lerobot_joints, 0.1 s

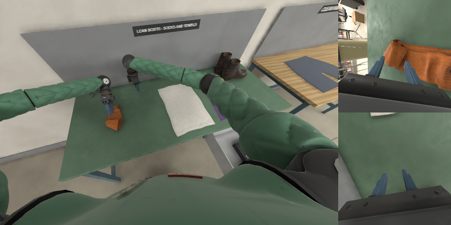R joints 67 10 -76 79 65 -94 -42, 822 141 320, 0 0 -100, -96 -29 0, 40. L joints 73 51 -96 93 108 -101 -44, 649 330 271, -69 -4 -73, 73 4 -69, 54. Torso joints 788. Base. Head -8 54. Camera 141 -6 916, 57 -8 -82, -14 -99 0
{"right_j1.pos": 66.8, "right_j2.pos": 10.0, "right_j3.pos": -75.9, "right_j4.pos": 79.2, "right_j5.pos": 65.3, "right_j6.pos": -94.4, "right_j7.pos": -41.7, "right_grip.pos": 37, "left_j1.pos": 72.6, "left_j2.pos": 51.2, "left_j3.pos": -96.3, "left_j4.pos": 93.2, "left_j5.pos": 108.3, "left_j6.pos": -101.0, "left_j7.pos": -44.3, "left_grip.pos": 49, "t1.pos": 788.1, "forward.pos": 0.0, "left.pos": 0.0, "turn_left.pos": 0.0, "pan.pos": -8.0, "tilt.pos": 54.0}

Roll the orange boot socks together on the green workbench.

{"right_j1.pos": 66.8, "right_j2.pos": 10.0, "right_j3.pos": -75.9, "right_j4.pos": 79.3, "right_j5.pos": 65.2, "right_j6.pos": -94.4, "right_j7.pos": -41.6, "right_grip.pos": 37, "left_j1.pos": 74.4, "left_j2.pos": 56.3, "left_j3.pos": -95.7, "left_j4.pos": 103.0, "left_j5.pos": 99.8, "left_j6.pos": -92.9, "left_j7.pos": -41.0, "left_grip.pos": 49, "t1.pos": 788.3, "forward.pos": 0.0, "left.pos": -0.1, "turn_left.pos": 0.0, "pan.pos": -8.1, "tilt.pos": 54.0}
